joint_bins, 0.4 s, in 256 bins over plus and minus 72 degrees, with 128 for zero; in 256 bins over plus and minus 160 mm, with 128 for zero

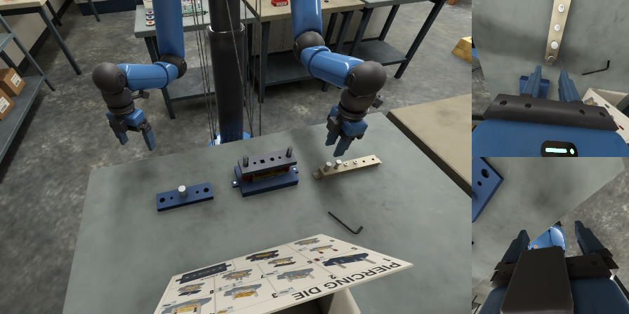R joints 30 8 111 0 -115 0, 428 -416 117, 6 -4 -100, -50 -87 0, 94. L joints -5 34 75 0 -109 -84, 627 171 140, 1 0 -100, 100 2 1, 36. Torso joints 767. Base. Camera 996 -209 645, -62 13 -77, 24 97 -3

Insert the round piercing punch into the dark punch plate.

128 128 128 128 128 128 255 135 126 120 128 138 121 98 128 128 128 128
